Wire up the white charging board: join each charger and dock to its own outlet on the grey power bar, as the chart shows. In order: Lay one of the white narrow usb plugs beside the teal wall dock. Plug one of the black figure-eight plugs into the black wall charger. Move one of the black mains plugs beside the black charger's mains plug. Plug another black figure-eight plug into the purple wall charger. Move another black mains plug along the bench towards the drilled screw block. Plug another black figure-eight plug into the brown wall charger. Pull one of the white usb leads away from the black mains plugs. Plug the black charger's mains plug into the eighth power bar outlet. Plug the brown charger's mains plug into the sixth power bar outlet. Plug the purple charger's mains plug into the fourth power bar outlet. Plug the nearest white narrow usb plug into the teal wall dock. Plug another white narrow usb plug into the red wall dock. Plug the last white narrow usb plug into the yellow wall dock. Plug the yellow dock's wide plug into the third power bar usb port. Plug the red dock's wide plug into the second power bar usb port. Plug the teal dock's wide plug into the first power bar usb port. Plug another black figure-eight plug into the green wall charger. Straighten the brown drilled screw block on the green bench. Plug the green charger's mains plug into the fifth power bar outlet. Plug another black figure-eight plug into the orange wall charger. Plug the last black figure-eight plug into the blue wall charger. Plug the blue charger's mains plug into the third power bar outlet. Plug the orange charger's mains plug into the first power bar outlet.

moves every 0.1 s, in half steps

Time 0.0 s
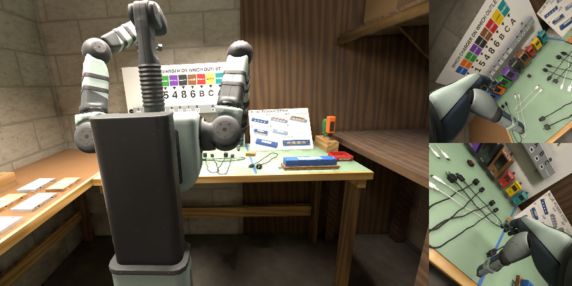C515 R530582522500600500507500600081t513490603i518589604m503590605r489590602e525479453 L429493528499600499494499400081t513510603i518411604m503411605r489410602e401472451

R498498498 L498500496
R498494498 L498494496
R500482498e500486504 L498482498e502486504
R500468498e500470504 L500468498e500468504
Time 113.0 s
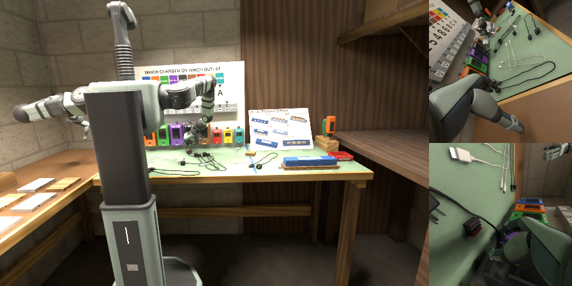C515 R456600616503581559400500505023t513521604i520557605m506557605r492534554e494499561 L317573569500600500407500463081t513510603i518411604m503410605r489410602e282525502

Ri500496500m500496500
Rt500503500i500496500m500496500
R502500498t500503500i500496500m500496500
Rt500503500i500496500m500496500
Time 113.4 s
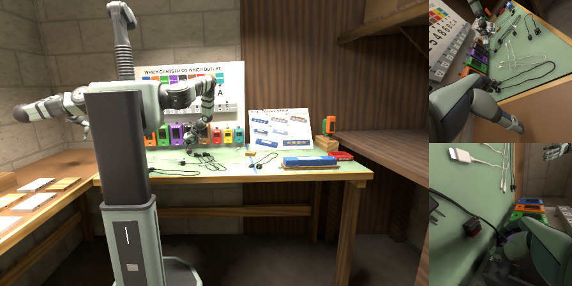C515 R456600616503581559400500505013t513526604i520552605m505551605r492533555e494499561 L317573569500600500407500463081t513510603i518411604m503410605r489410602e282525502

R502498500t500503500i500495500m500495500
R502496504t500503500i500495500m500495500
R502494508t500503500i500495500m500495500
R503496512t500504500i500495500m500495500
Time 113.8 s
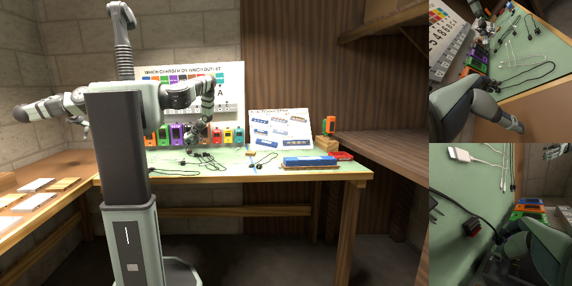C515 R456600616503581558400500505006t513529604i520547605m505547605r492533555e494499561 L317573569500600500407500463081t513510603i518411604m503410605r489410602e282525502

R503494518i500495500m500499500
R503494522t500499500i500495499
R505496526i500494498m499500499
R511498527t500508497i498496498m499494498
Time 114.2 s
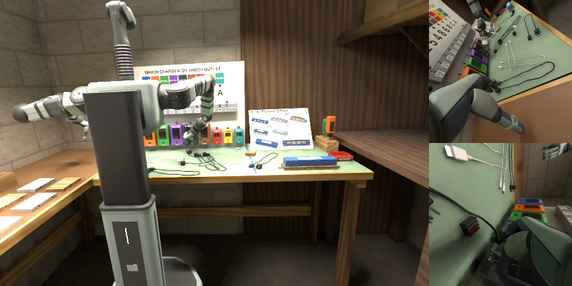C515 R455599617503582557400500505002t513530604i520542605m506547605r492533555e493500562 L317573569500600500407500463081t513510603i518411604m503410605r489410602e282525502

R513498527t503525489i496490495m498487494r500500498
R509496522t505537478i494485491m497480489
R507494522t506538475i495483489m497479487r500500497
R507494524i496483490
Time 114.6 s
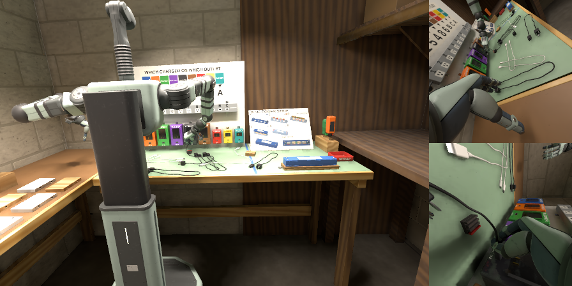C515 R456600618502582557400500504000t513534603i519538603m506546604r492534553e493500562 L317573569500600500407500463081t513510603i518411604m503410605r489410602e282525502

R507494522i495485491m497479488r500500498
Rr500500498
Rr500500498
Rr500500498
hold
R507494516t505532480i496488493m497482490
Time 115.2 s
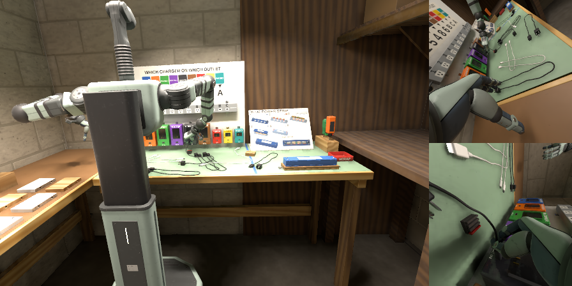C515 R456600618502582557400500504000t513534603i519538603m506546604r492534550e493500562 L317573569500600500407500463081t513510603i518411604m503410605r489410602e282525502

R502496502t502514493i499500499m499495497r500500502
R502498496t500491500i501517502m500510500r500500504
Rt500482502i502520502m500516501r500500505
R499490490t500479502i501521501m500517501r500500504
